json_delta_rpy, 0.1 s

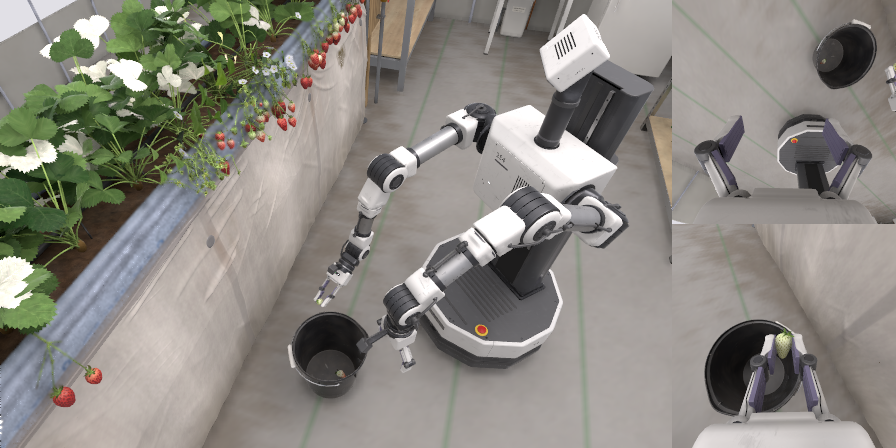R 710 -122 460, 78 28 -56, 40 -91 11, 19. L 680 248 745, 0 0 -100, 0 -100 0, 96. Camera 1018 608 1752, -30 -59 -75, -89 45 0

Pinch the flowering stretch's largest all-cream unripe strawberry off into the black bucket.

{"right": {"position": {"x": 2.1, "y": 13.1, "z": -20.3}, "rotation": {"roll": 0.8, "pitch": 0.8, "yaw": 3.2}, "grip": 0.18}}
